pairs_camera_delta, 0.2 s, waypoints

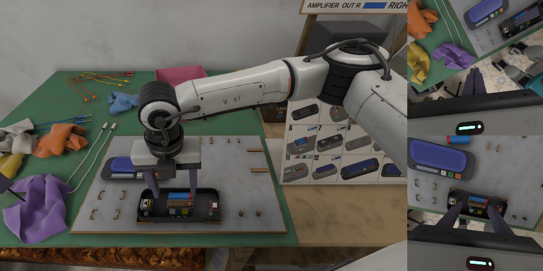R -71 137 488, -1 71 71, 100 -4 5, 78. L -353 83 340, 0 70 71, 94 24 -24, 2. Base. Head -19 45. Camera 525, 0 -71 -71

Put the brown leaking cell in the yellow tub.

R: position x=+8 y=+10 z=+1 rotation rx=-0.4 ry=+2.5 rz=+1.9 | L: position x=+0 y=+0 z=+0 grip=-2 | base forward=+0 left=+0 turn_left=+0.0
